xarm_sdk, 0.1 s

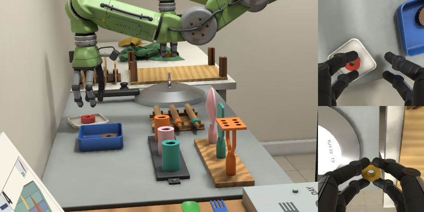R 453 -181 930, 0 0 -100, 34 -94 0, 3, tips 19 -9 146, 18 10 145, -18 10 146, -18 -10 145. L 552 320 884, -1 0 -100, -4 100 0, 42, tips 18 29 146, 18 -29 146, -18 -29 147, -18 29 147. Base. Camera -9 1637 1236, 26 -93 -26, -97 -26 -4
right.set_servo_cartesian([452.8, -180.7, 930.2, 179.9, 0.0, 19.8])
right.set_gripper_position(19)
right.move_thumb(18.7, -8.9, 145.7)
right.move_index(18.4, 10.0, 145.2)
right.move_middle(-18.4, 9.8, 145.6)
right.move_ring(-18.4, -9.7, 145.1)
left.set_servo_cartesian([551.9, 320.4, 884.4, 179.8, -0.5, -177.6])
left.set_gripper_position(283)
left.move_thumb(18.1, 29.0, 146.4)
left.move_index(18.4, -29.0, 146.5)
left.move_middle(-18.4, -29.1, 146.8)
left.move_ring(-18.4, 28.8, 146.6)
base.move(0.0, 0.0, 0.0)

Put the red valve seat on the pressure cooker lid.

right.set_servo_cartesian([453.0, -180.7, 930.3, 180.0, 0.0, 19.8])
right.set_gripper_position(0)
right.move_thumb(17.1, -0.8, 141.8)
right.move_index(22.4, -1.0, 140.2)
right.move_middle(-14.4, -1.2, 140.6)
right.move_ring(-14.4, 0.3, 141.0)
left.set_servo_cartesian([577.4, 288.3, 885.4, 179.6, -0.1, -182.6])
left.set_gripper_position(284)
left.move_thumb(18.1, 29.1, 146.3)
left.move_index(18.4, -29.1, 146.4)
left.move_middle(-18.4, -29.2, 146.7)
left.move_ring(-18.4, 28.6, 146.6)
